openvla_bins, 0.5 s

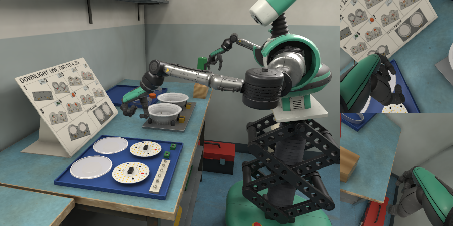R 293 -297 1682, -1 93 37, -92 -16 37, 35, tips 15 13 125, 15 81 125, 6 43 74, -10 40 66, -22 39 59. L -127 20 946, 0 93 36, 97 9 -24, 16, tips 17 -25 107, 17 -68 108, 6 -44 74, -10 -40 66, -22 -39 60. Base. Camera 1229, 0 -93 -36

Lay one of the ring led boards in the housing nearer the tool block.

128 128 128 128 128 128 93 128 128 128 128 128 128 128 128 128 128 128 128 128 128 128 155 162 67 128 119 124 32 129 126 127 128 131 128 128 128 128 128 127 128 129 128 128 128 128 128
